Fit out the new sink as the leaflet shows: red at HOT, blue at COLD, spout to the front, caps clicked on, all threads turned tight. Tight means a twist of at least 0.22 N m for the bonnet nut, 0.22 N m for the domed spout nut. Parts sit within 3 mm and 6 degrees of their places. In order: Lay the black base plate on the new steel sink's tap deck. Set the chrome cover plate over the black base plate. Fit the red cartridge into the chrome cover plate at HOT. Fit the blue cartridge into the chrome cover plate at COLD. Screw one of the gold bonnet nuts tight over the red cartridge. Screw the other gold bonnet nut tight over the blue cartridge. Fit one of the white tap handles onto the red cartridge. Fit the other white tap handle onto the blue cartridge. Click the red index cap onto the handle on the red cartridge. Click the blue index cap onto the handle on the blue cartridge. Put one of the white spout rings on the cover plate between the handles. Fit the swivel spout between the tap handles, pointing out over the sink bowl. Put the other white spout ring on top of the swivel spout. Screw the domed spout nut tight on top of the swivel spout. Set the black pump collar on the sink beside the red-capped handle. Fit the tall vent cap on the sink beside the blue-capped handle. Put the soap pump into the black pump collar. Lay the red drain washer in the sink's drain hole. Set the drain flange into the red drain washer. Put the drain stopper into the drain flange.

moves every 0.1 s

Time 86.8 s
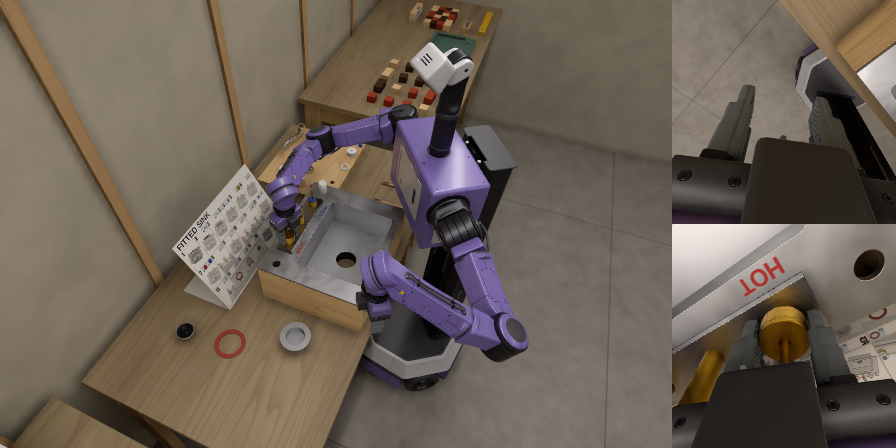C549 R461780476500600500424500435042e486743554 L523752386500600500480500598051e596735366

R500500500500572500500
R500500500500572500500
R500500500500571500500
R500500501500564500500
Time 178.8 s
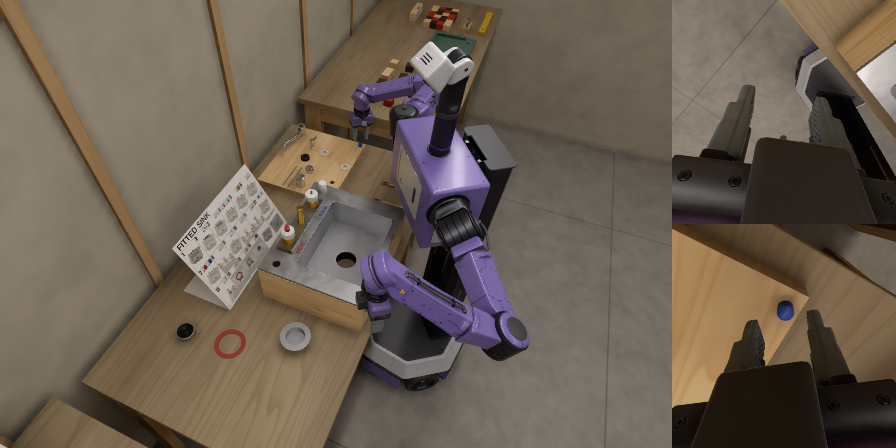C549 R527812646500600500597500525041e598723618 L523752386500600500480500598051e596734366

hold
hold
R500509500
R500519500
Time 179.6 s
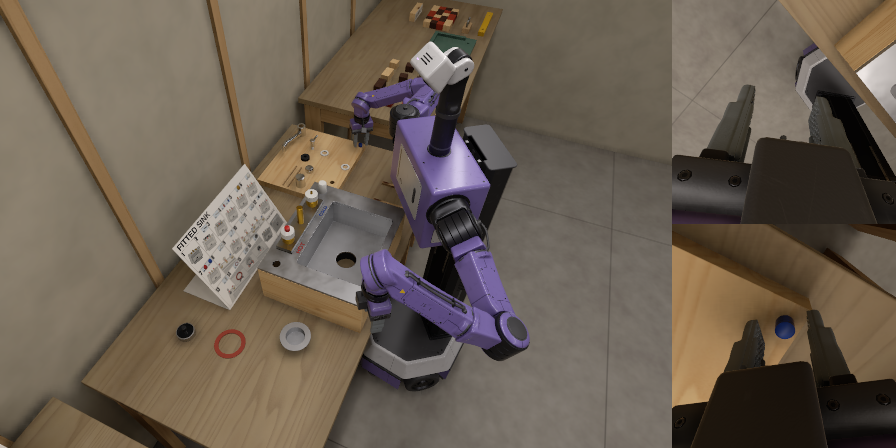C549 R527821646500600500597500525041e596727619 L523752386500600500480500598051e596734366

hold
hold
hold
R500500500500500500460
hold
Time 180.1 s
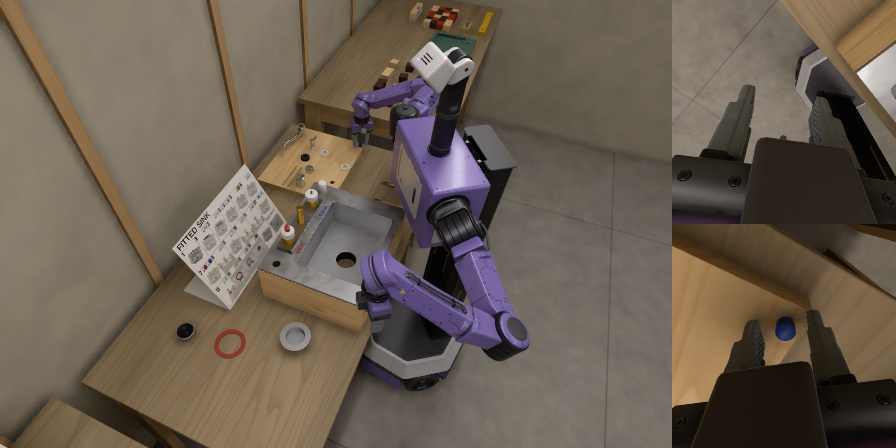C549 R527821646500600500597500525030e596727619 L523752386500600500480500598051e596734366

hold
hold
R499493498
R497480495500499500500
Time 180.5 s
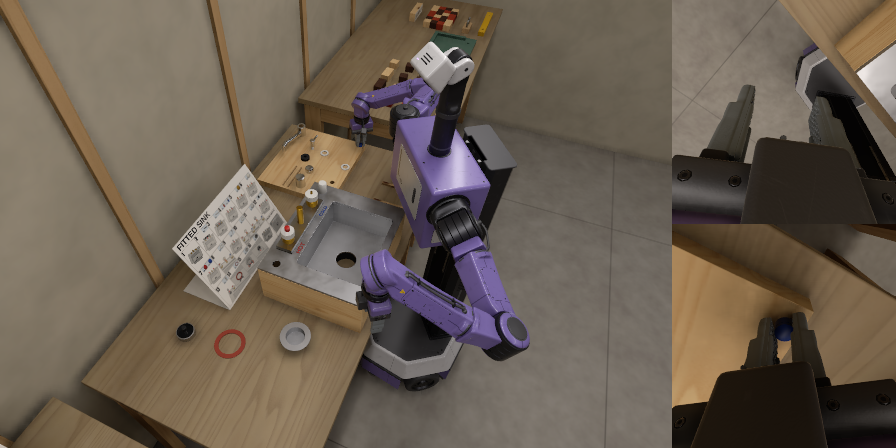C549 R527820645500600500597500525017e596727619 L523752386500600500480500598051e596734366

R491467487500497500500
R483457476500494500500
R475456465500492500500
R469458456500490499500
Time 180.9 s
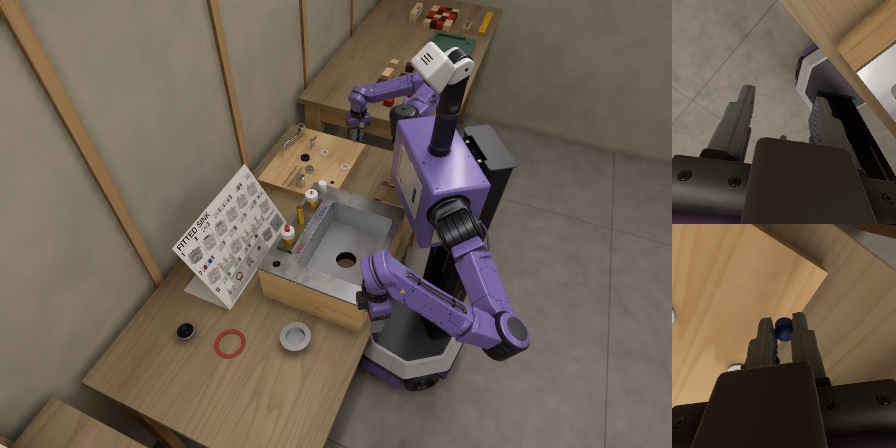C549 R521808638499600501595500531017e597722618 L523752386500600500480500598051e596734366

R465463451500489500500
R462468448499488500500
R461471446499488500500
R461473445499487500500
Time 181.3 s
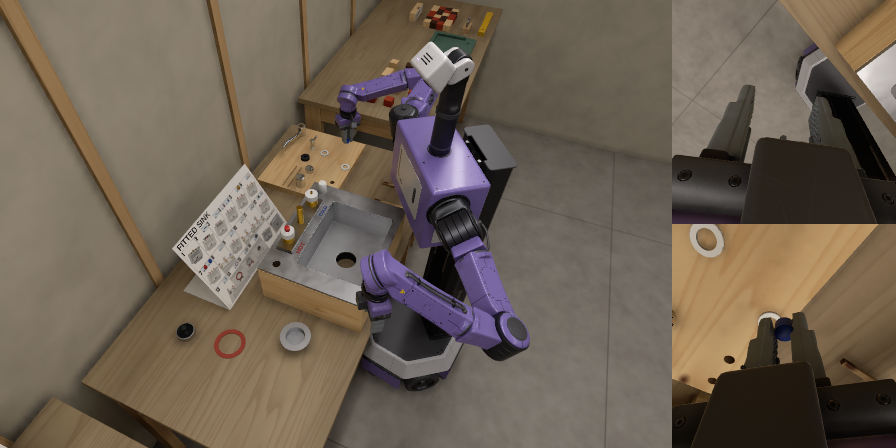C549 R510797621500600501590500543017e592719621 L523752386500600500480500598051e596734366

R462473443500487500500
R464474443500487500500
R466474442500487500500
R468474441499487500500
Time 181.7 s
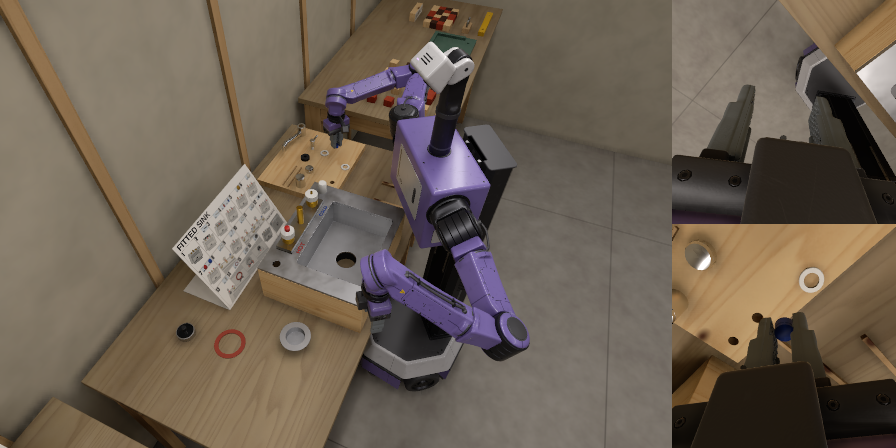C549 R498788603500600501583500555017e579720627 L523752386500600500480500598051e596734366

R470474440499487500500
R472474439499487500500
R474474438500487500500
R476474437500487500500
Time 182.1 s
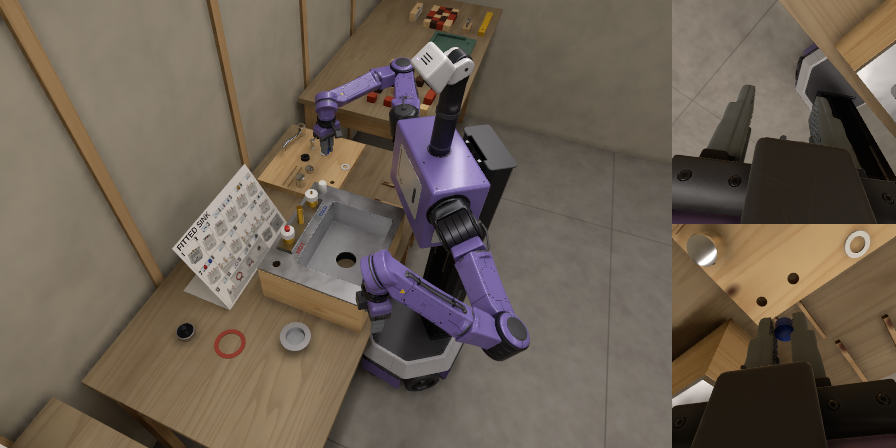C549 R490780583500600501575500567017e561722630 L523752386500600500480500598051e596734366

R479473436500488500500
R482474435499488500500
R484474434499488500500
R487474434499487500500
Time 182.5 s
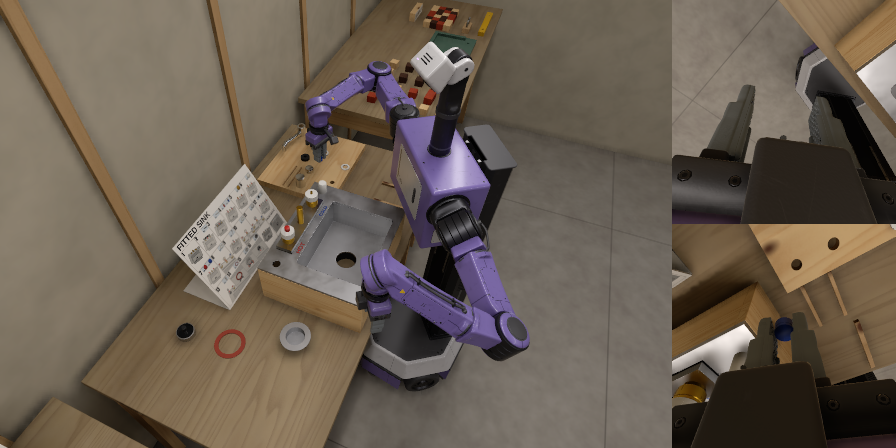C549 R484772563500600501565499576017e539724628 L523752386500600500480500598051e596734366

R489474433499487500500
R490475433500487500500e430502467
R491477432500487500500e432501460
R492479432500487500500
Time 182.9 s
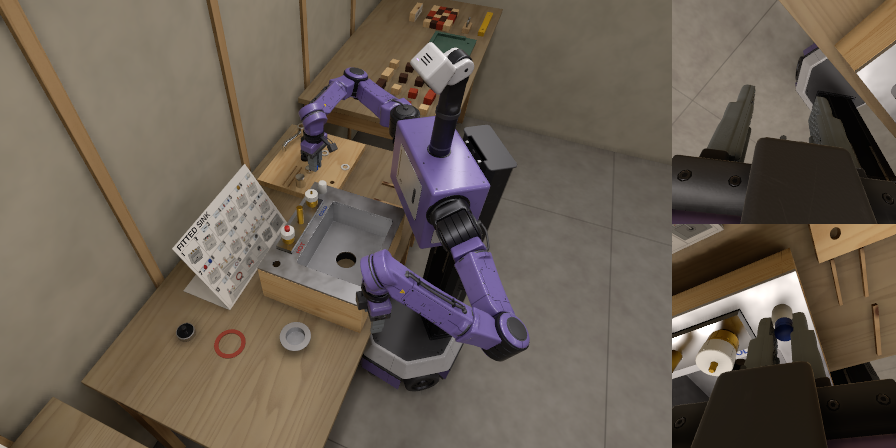C549 R481764541500600501553499585017e516725618 L523752386500600500480500598051e596734366

R492483433499487500500
R492489436499488500500
R494498446499490500500
R495507461499493501500
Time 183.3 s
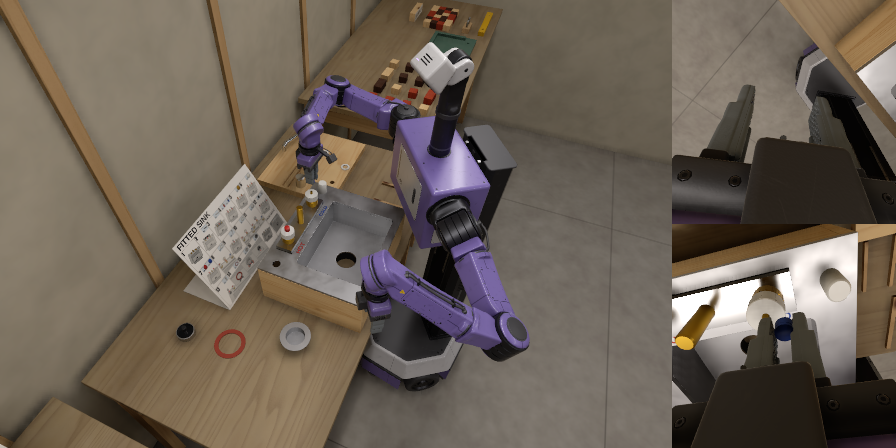C549 R479760521501600501542499591017e499723602 L523752386500600500480500598051e596734366

R497511477499496501500
hold
hold
R500502500
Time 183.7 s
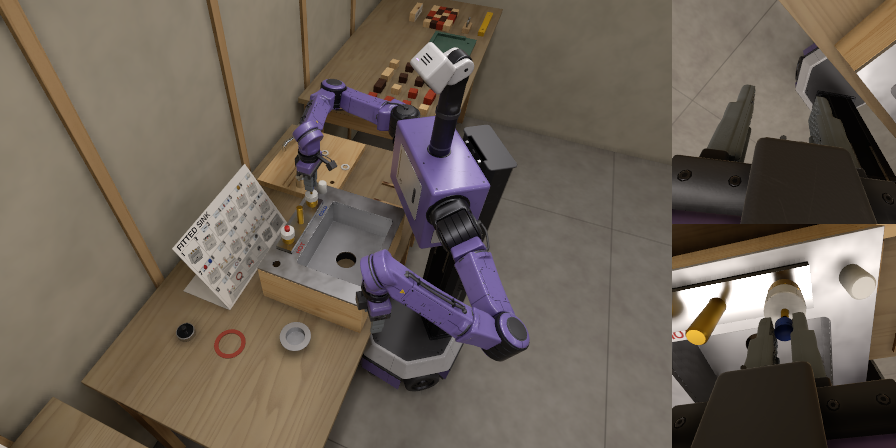C549 R478763517500600500540500592017e496724598 L523752386500600500480500598051e596734366

hold
hold
hold
R500502501
R500504501
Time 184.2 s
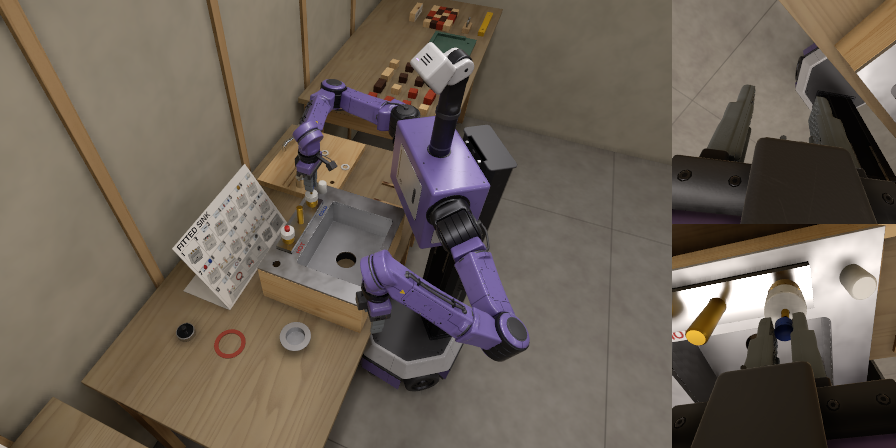C549 R478763517500600500540500592017e496724598 L523752386500600500480500598051e596734366

R500506501
R500506501
R500506500
R500506500
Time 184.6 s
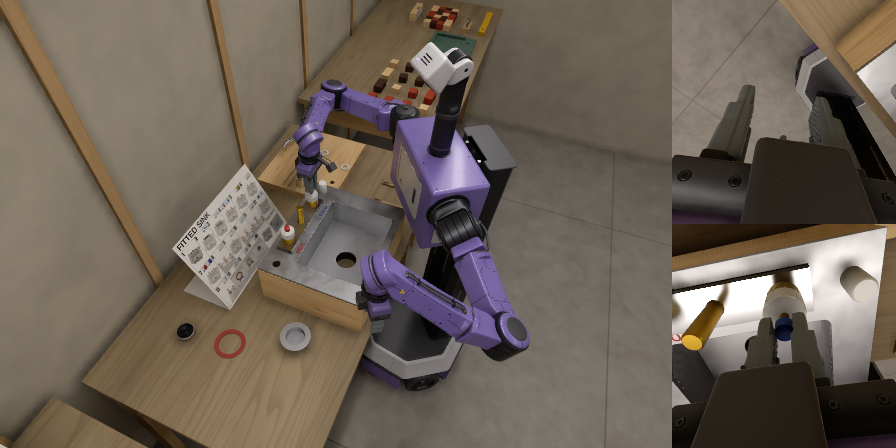C549 R478765517500600500540500592017e496725598 L523752386500600500480500598051e596734366

R500506500
R500507500
R500507500
R500507500
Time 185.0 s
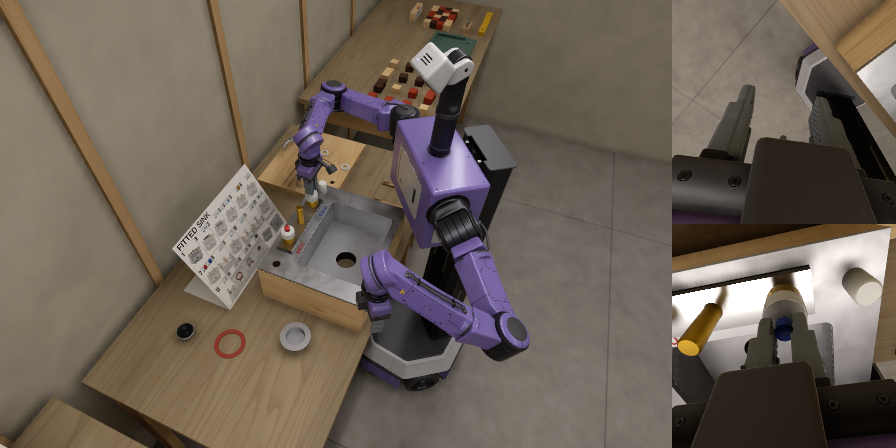C549 R478767517500600500540500592017e496726598 L523752386500600500480500598051e596734366

R500506500
R500506500
R500508500e500507499
R500510500
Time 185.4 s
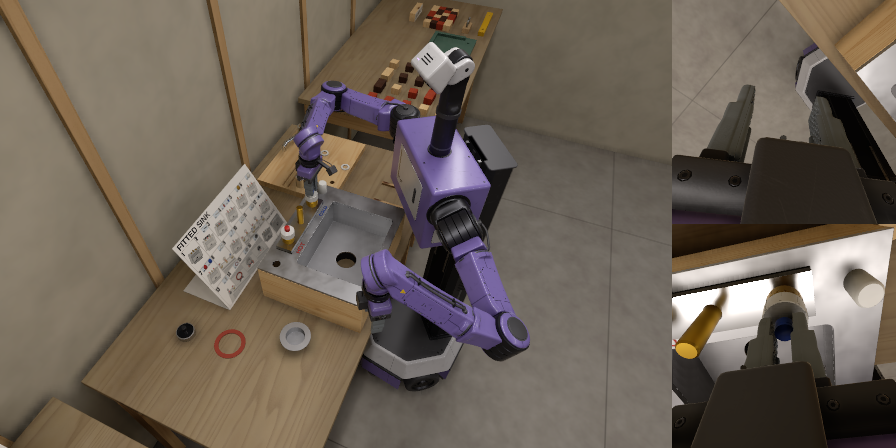C549 R478768517499600500540500592017e497726598 L524752386500600500480500598051e596734366

hold
hold
R500509500
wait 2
R500505500
R500501500
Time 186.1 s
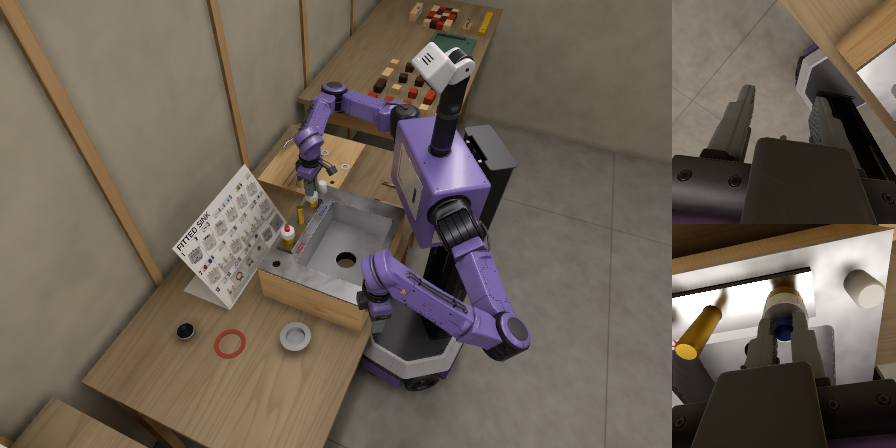C549 R478768517499600500540500592017e497727598 L524752386500600500480500598051e596734366

R500499500
R500498500
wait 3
R500499500
R500500500
hold
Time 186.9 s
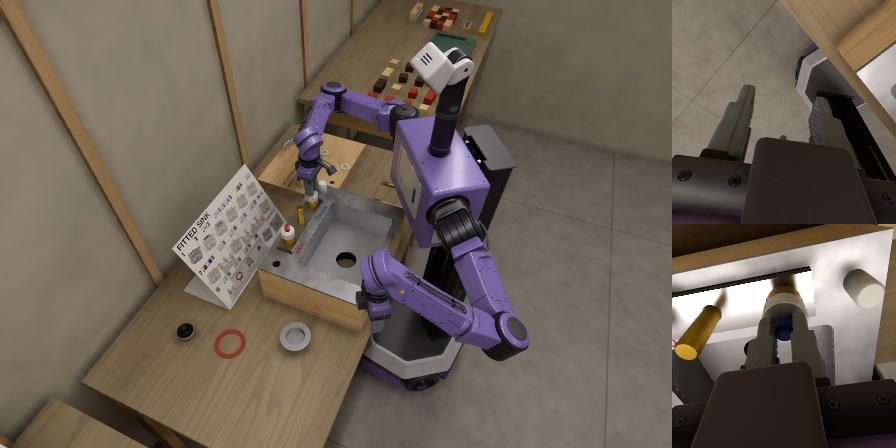C549 R478768517500600500540500592017e496727598 L523752386500600500480500598051e596734366

R500500500500500500515
hold
hold
hold
R500498501
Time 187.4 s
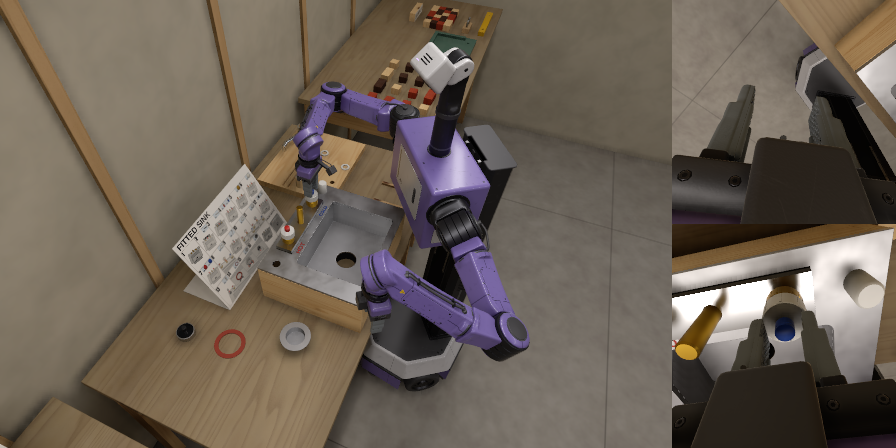C549 R478768517500600500540500592032e496727598 L523752386500600500480500598051e596734366

R499488503
R496476507
R491471517500501500500
R486474527500502500503
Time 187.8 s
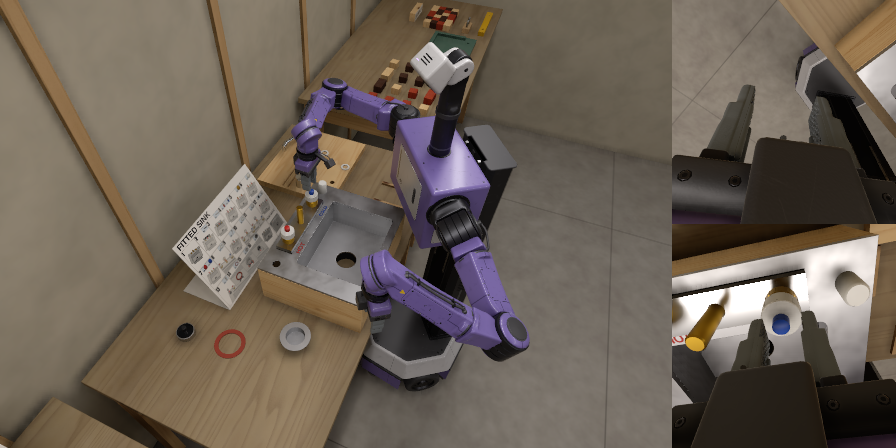C549 R476762520500600500540500592034e497724599 L523752386500600500480500598051e596734366

R479485541500504500500
R473497552500505500500e526499530
R469509560500506500500e529506531
R469516563500505500504
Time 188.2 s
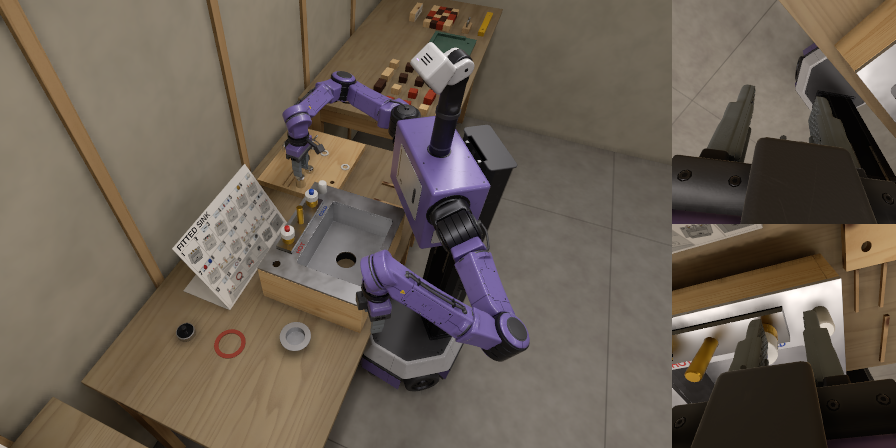C549 R468761536500600500545500589039e504723608 L523752386500600500480500598051e596734366

R471521564501506500500
R474523564501506500500
R479525565501506500500
R485526566501507500504
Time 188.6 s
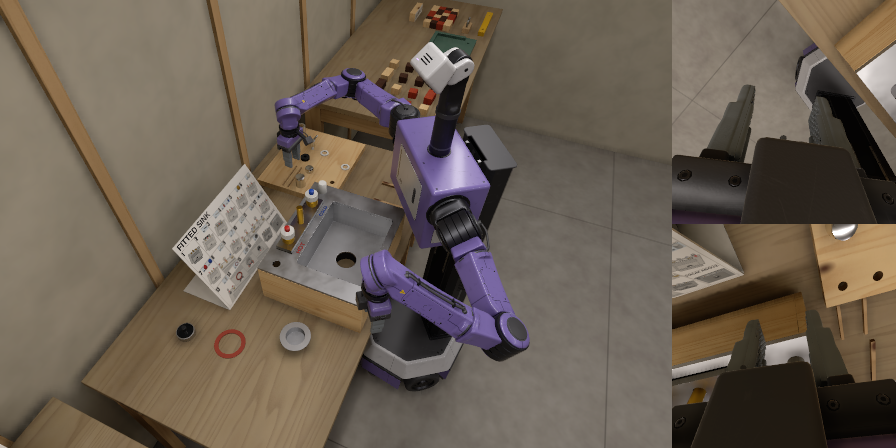C549 R459768557500600500551500586043e514725617 L523752386500600500480500598051e596734366

R493528567501507500500
R501529566500507500500
R512529564500507500500
R523529560500507500504
